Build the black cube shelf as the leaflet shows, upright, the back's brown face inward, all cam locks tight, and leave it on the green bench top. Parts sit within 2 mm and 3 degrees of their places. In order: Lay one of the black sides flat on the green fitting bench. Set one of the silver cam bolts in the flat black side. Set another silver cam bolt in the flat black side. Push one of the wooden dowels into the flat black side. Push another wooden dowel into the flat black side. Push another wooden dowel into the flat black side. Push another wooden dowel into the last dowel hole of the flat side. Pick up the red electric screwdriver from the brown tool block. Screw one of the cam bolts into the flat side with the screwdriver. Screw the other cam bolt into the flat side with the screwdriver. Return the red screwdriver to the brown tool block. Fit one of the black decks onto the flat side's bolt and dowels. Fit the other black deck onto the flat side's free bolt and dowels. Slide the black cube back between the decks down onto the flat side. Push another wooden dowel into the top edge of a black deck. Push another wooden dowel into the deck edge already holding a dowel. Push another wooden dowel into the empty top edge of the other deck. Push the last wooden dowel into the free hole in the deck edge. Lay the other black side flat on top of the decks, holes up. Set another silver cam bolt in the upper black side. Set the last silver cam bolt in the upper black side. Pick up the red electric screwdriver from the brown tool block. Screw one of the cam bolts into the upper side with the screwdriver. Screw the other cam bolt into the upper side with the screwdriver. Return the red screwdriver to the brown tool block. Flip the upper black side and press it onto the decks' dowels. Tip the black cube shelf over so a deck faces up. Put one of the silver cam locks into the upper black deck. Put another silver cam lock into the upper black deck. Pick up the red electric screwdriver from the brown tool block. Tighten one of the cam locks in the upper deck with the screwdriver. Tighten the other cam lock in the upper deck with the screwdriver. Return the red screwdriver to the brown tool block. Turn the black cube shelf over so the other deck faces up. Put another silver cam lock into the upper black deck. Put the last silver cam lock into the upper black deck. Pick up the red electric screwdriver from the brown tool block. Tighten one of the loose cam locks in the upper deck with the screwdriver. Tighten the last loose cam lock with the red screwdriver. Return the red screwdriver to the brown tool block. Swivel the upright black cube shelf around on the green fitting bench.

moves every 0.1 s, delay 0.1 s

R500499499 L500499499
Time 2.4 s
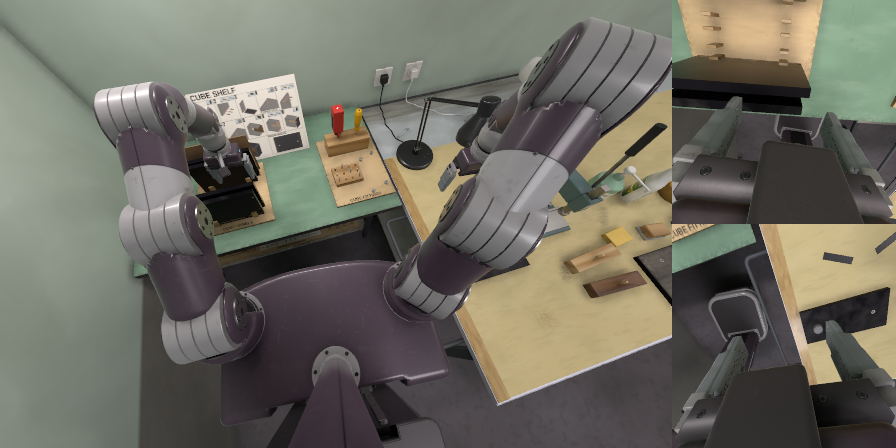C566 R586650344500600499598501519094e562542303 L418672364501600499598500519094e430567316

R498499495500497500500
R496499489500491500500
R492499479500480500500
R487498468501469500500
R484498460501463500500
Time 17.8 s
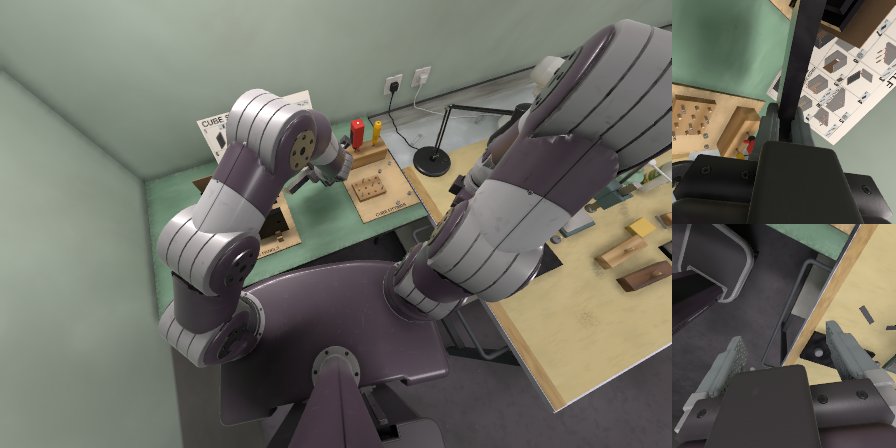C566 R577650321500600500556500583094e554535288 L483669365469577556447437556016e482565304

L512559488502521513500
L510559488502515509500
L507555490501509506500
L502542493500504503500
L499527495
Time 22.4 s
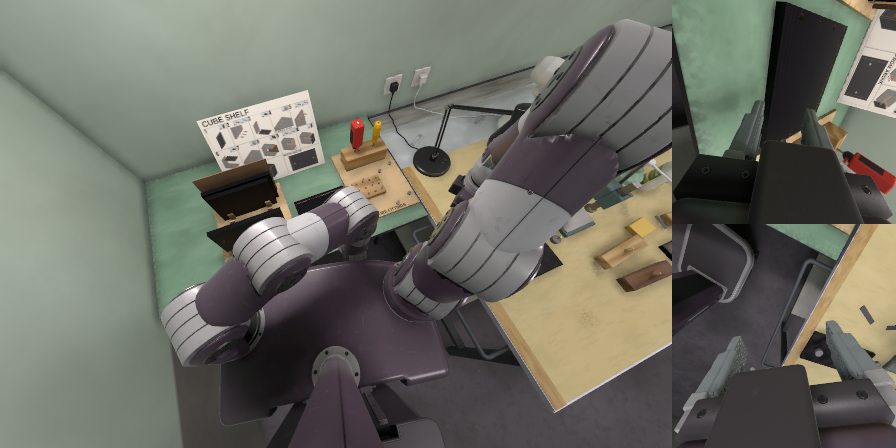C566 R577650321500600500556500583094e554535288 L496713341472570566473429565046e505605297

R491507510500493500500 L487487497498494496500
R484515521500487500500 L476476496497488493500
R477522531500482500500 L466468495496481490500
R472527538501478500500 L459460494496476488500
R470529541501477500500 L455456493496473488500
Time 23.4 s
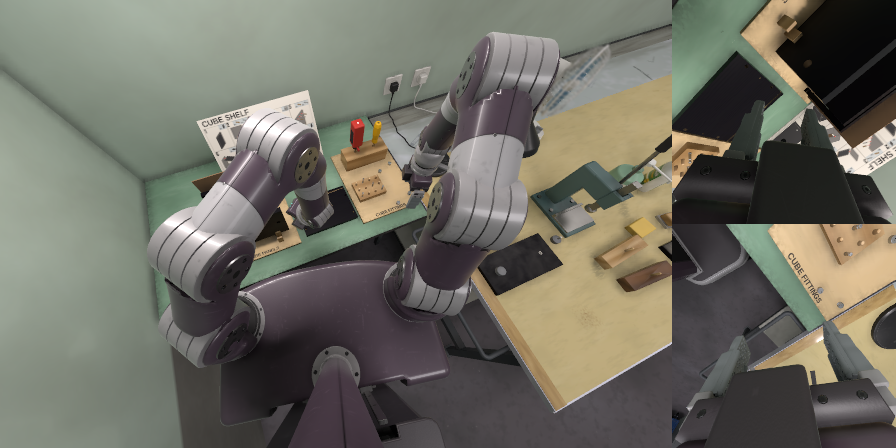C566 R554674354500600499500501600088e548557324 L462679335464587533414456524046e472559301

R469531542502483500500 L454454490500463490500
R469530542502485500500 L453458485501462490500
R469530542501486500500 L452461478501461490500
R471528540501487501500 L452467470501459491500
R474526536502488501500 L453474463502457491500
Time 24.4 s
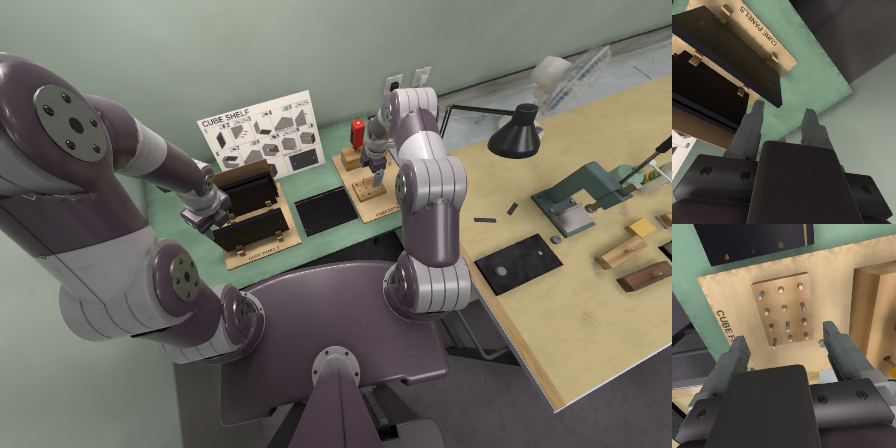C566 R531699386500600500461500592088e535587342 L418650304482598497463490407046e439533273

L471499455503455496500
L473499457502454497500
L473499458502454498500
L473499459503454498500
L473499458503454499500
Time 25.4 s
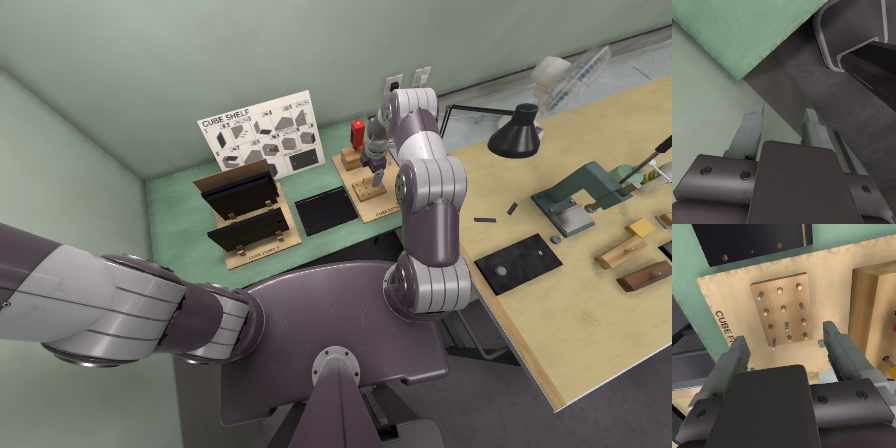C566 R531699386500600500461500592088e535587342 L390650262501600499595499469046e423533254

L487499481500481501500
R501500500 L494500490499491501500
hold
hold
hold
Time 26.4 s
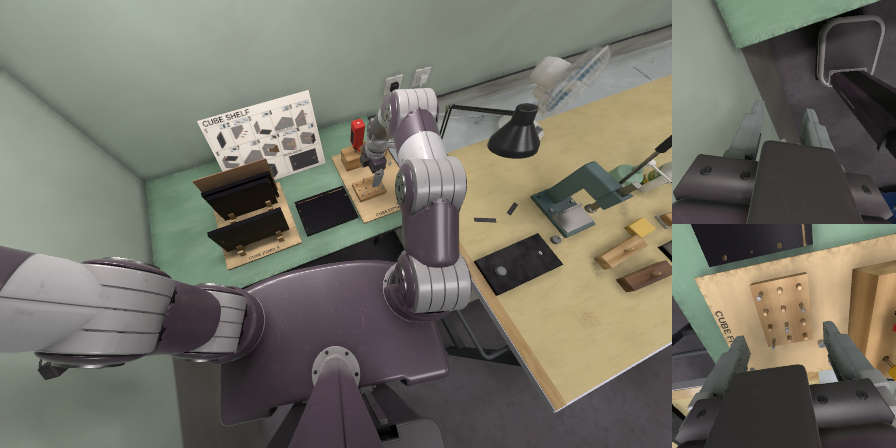C566 R531699386500600500461500592074e535587342 L385650255500600500600500492046e421533252

R489510478500500501468
R489510477
R492507482
R495504489
hold
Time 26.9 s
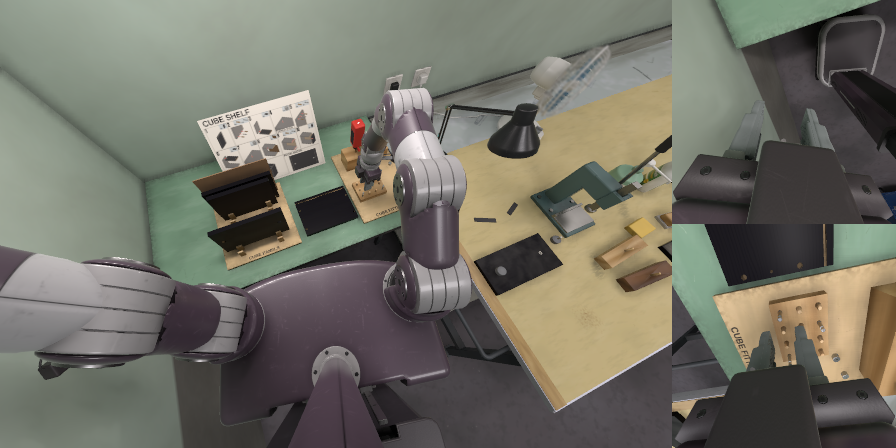C566 R526704377500600500461500592026e531586341 L385650255500600500600500492046e421534252

R500500499
hold
hold
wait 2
R501499500
hold
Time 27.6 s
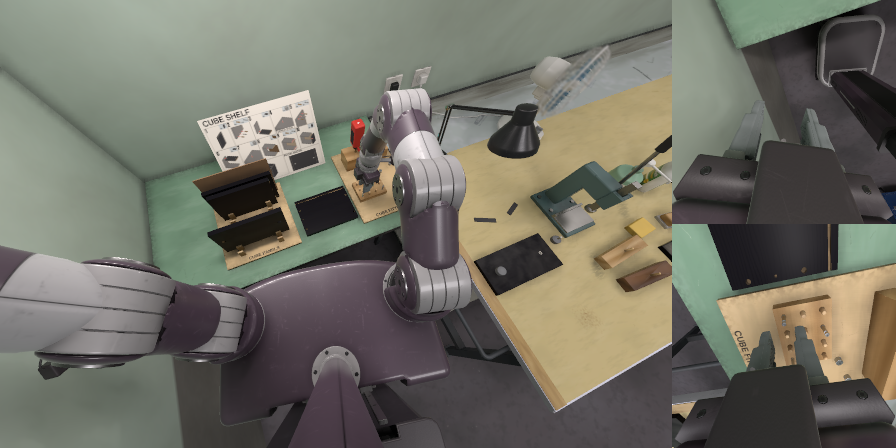C566 R526704376500600500461500592026e531587341 L385650255500600500600500492046e421534252

hold
hold
R501504499500499500488
R501511499
R501519499
R500523499
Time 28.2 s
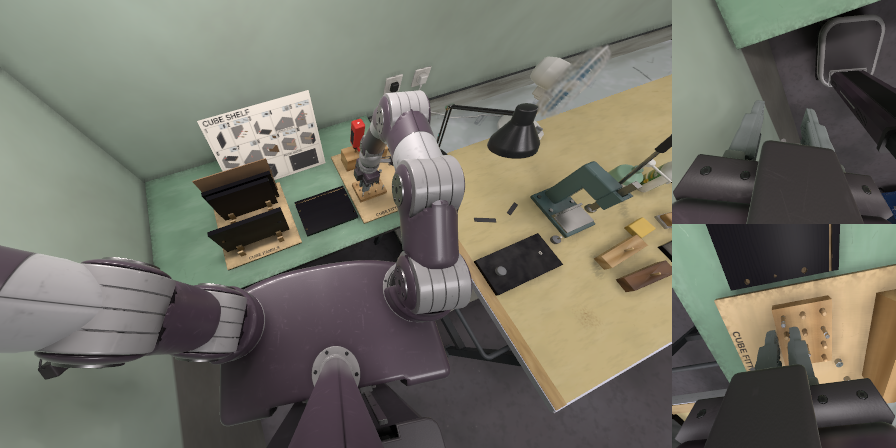C566 R526707377500600500461500592014e531591342 L385650255500600500600500492046e421534252

R500522498
R501518499
R501514499
R501510499
R500505499
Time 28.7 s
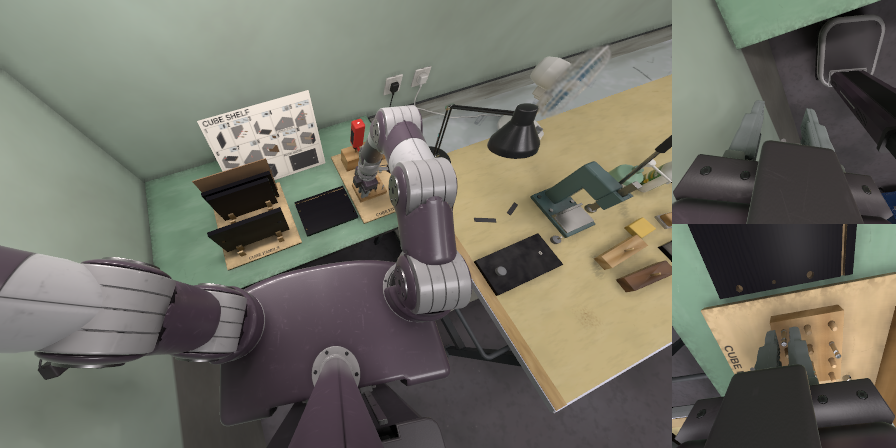C566 R526717376500600500461500592014e531599343 L385650255500600500600500492046e421533252

hold
hold
R501499499500500499486
hold
R501500499500500500500
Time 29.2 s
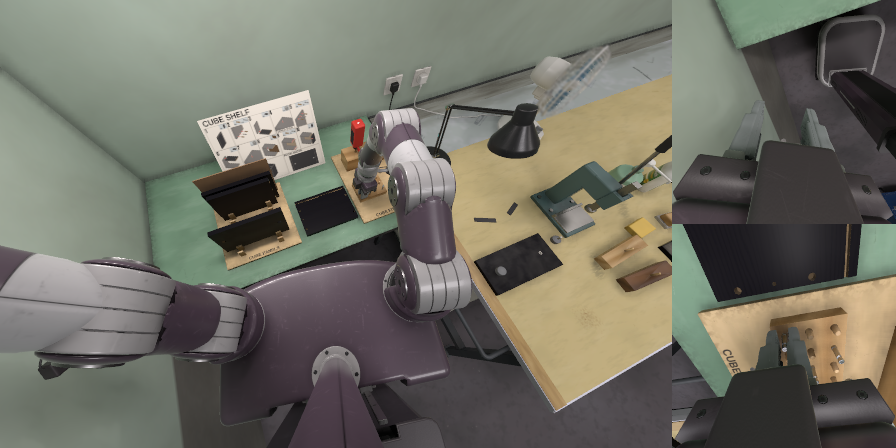C566 R526718376501600500461500592005e531600343 L385650255500600500600500492046e421534252

hold
R501498499
R501492499
R500484500
R500471500
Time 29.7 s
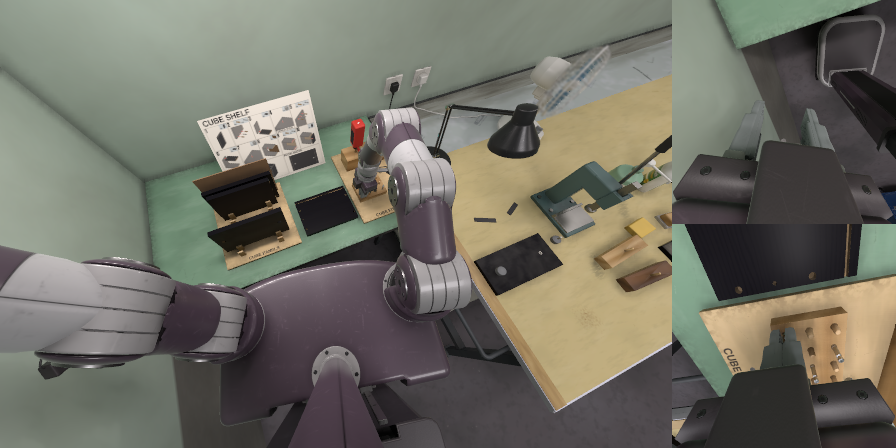C566 R526716376500600500460500592005e531597343 L385650255500600500600500492046e421534252

R497464497
R481472491
R462487484
R449499479
R444505478
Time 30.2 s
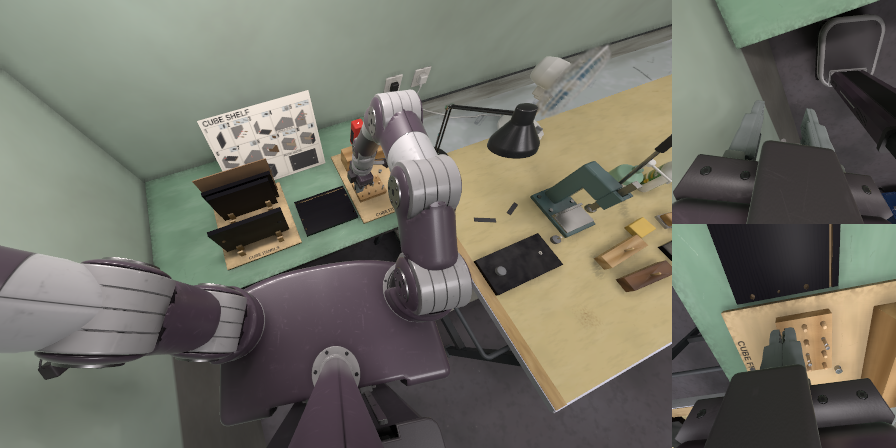C566 R515705372501600500461500592005e521586339 L385650255500600500600500492046e421534252

R443508477
R443508476
R444508476
R444508477
R447508478
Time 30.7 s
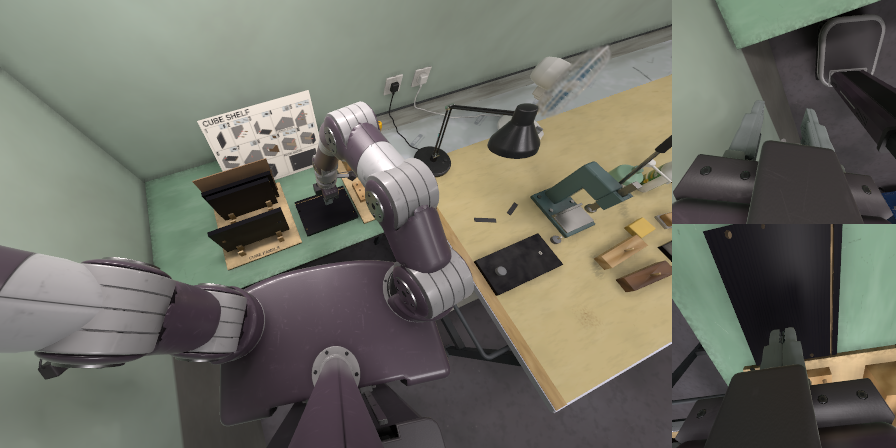C566 R486709360502600500461501592005e501591331 L386650255500600500600500492046e421533252

R452506480500500502500
R464504485
R477503490
R490501495
hold
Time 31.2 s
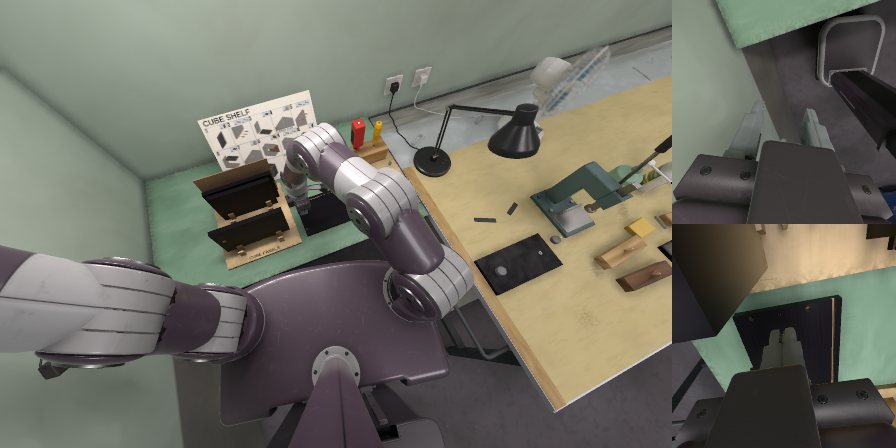C566 R467712353501600500461500592005e491595325 L386650255500600500600500492046e422533253

R500499500
hold
R501500499
R501504498
R501509497500501500500
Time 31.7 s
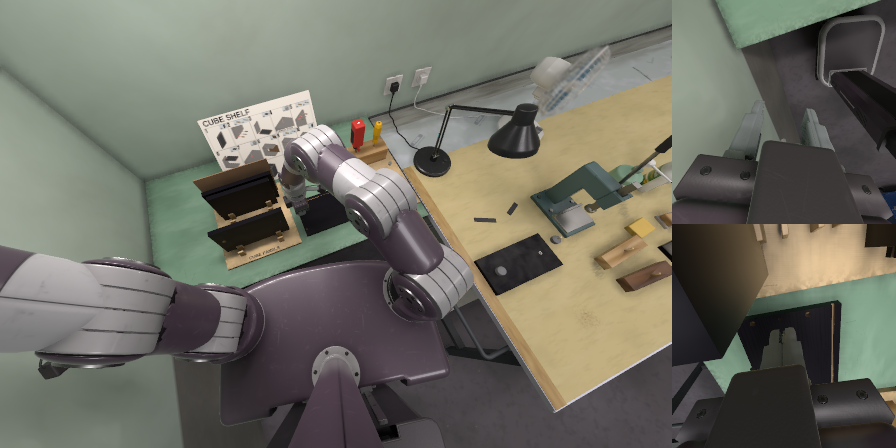C566 R466712352500600500461500592005e491596325 L386650255500600500600500492046e422533252

R500514496
R500517496
R500513498
R501508499
hold
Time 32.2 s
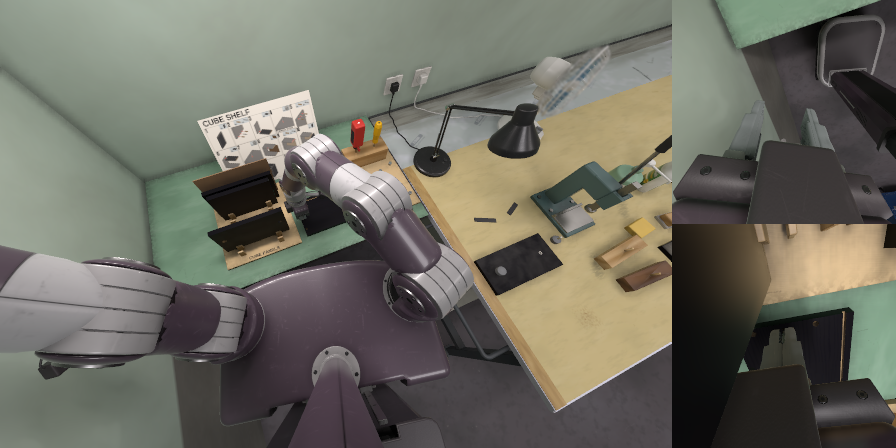C566 R466719351500600500461500592005e490602325 L386650255500600500600500492046e422533252

hold
R501499499
hold
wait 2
R501500500
R501502500
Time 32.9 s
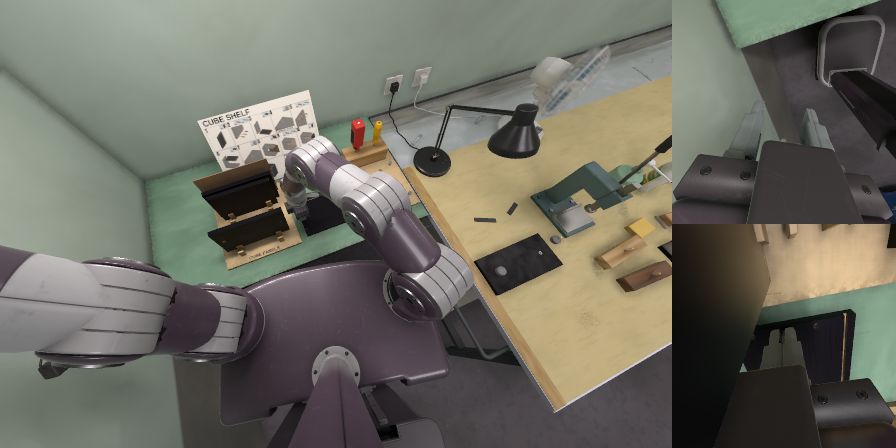C566 R466720351500600500461500592005e490603325 L386650255500600500600500492046e422533252

R501503499500505500500
R501503499500512500500 L501499500
R501503500500522500500
R501503500500533501500
R501503500500542501500
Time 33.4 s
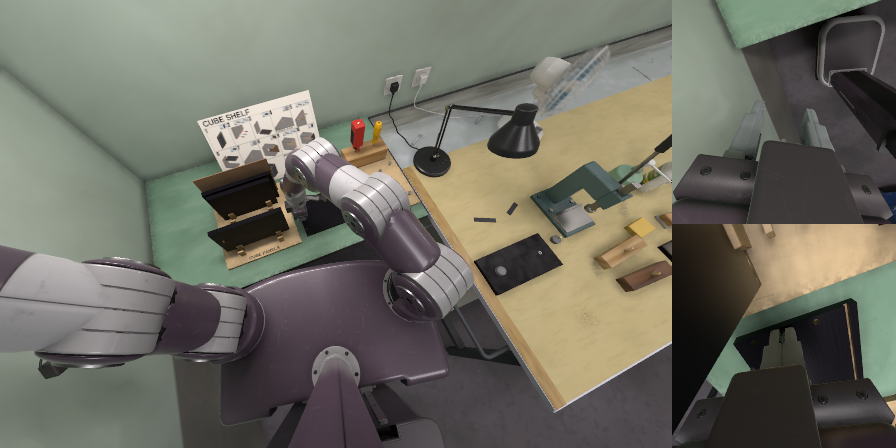C566 R466721351500600500491500600005e490604326 L386650255500600500600500492046e421534253

R501503500500546501500
R501503499500546500500
R501503499500546500500
R501503499500535500500
R501503499500518500500
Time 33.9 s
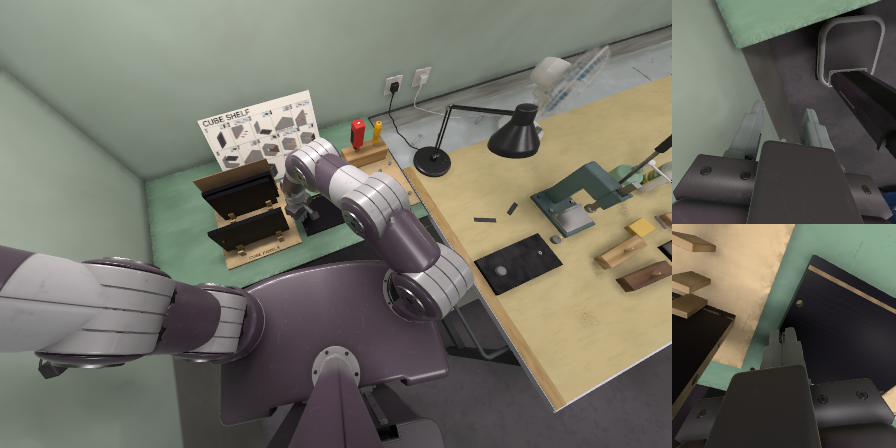C566 R466721352501600500563499578005e490604325 L386650255500600500600500492046e421534253

hold
hold
hold
R501501498499500501515
R501500498
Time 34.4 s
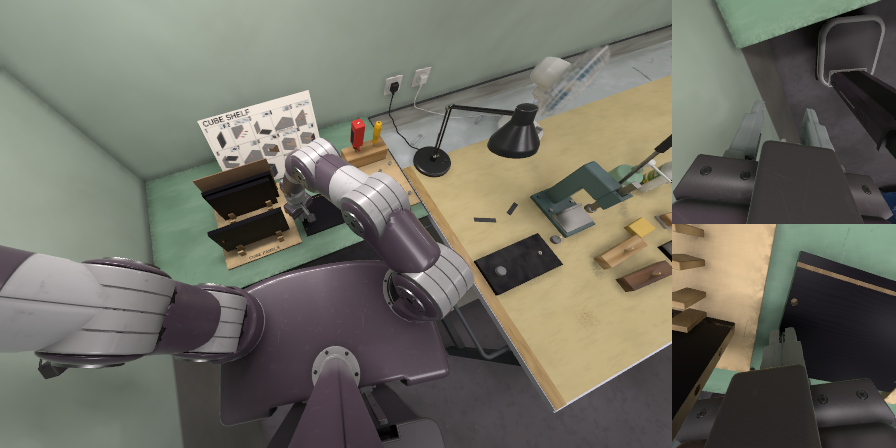C566 R466721351501600500566500575016e490604325 L386650255500600500600500492046e421534253

R501499499
R501497500
R501491499
R502482500
R508472504500503500500
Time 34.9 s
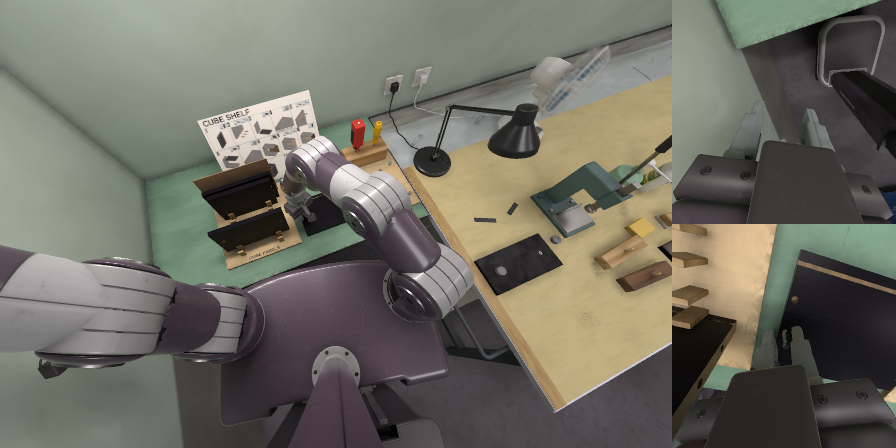C566 R466718351500600500566500575020e491600325 L386650255500600500600500492046e422533252

R518468510500508500500
R533476521500519500500
R546488530500531500506
R551495533500539499500
R550496533500543499500
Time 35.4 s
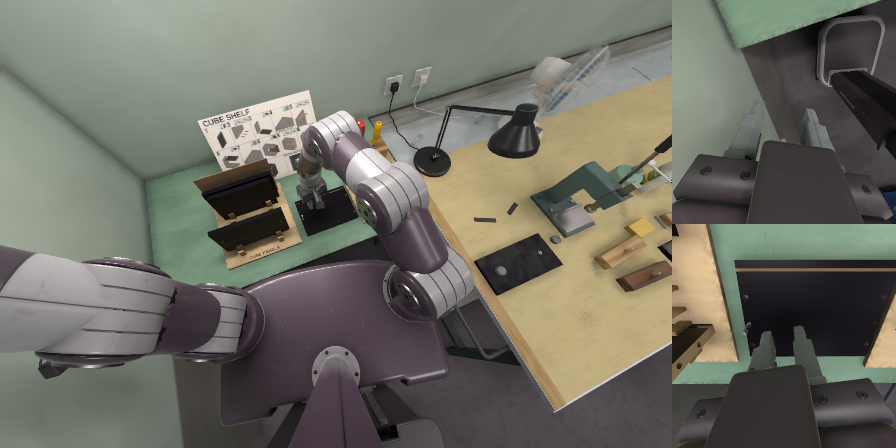C566 R483708363500600500591500542026e503591332 L386650255500600500600500492046e421533253

R547496531500545500500
R545496529500546500500
R543496527500546500500
R542496527500546499500
R543496527500546499500
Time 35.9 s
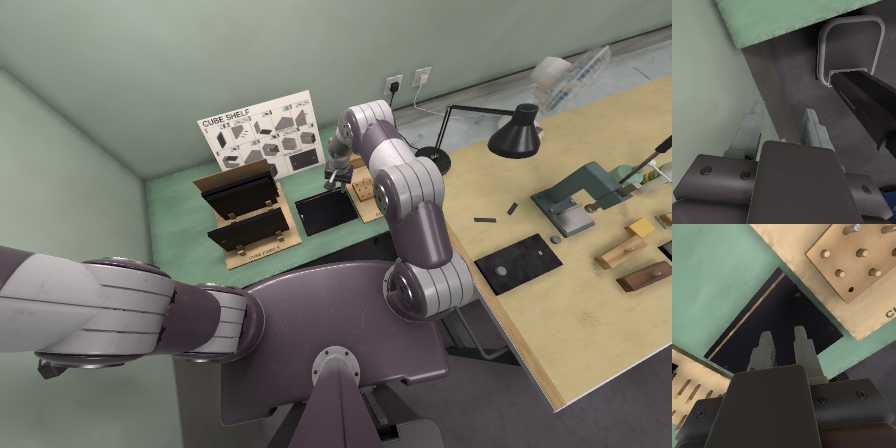C566 R506706379500600499592500461026e519592340 L385650255500600500600500492046e421534252

R542496527501545500500
R540496526501542500500
R538496525501538499500
R529497518501527499500
R519498511501517500500
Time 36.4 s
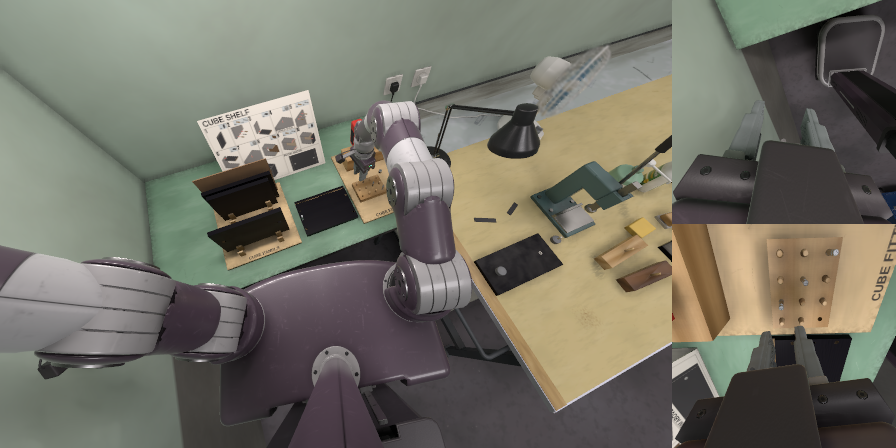C566 R524704392500600500546500411026e531597344 L385650255500600500600500492046e421534252

R509499505500508500500
hold
hold
hold
R501504499501500500488
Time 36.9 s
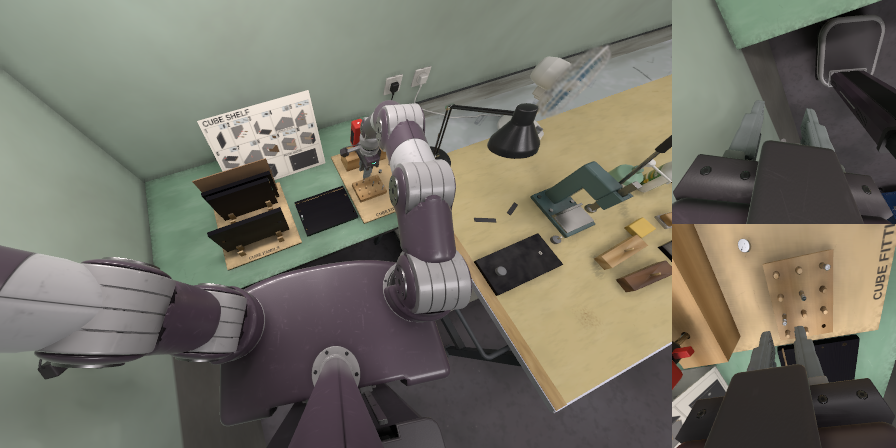C566 R527704393500600499539499408026e533598345 L385650255500600500600500492046e421534252

R501510499
R502518499501500500500
R502522499
R502521499
R501517500
